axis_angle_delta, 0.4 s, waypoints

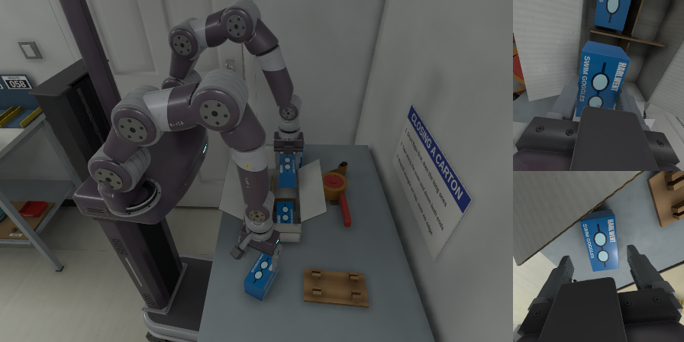R 371 -175 116, -2 0 -100, 96 -28 -2, 85. L 404 169 179, -1 0 -100, -99 -13 1, 57. Base. Camera 480 -647 868, -17 73 -66, 98 19 -4

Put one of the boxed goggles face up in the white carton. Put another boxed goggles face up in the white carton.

right position: 0.1 0.1 -0.5; rotation: -0.14 -0.71 -0.69 0.4
left position: -0.3 0.1 -5.7; rotation: 0.14 -0.99 -0.04 7.6; gripper: 5.3
base: 0.0 0.0 0.0
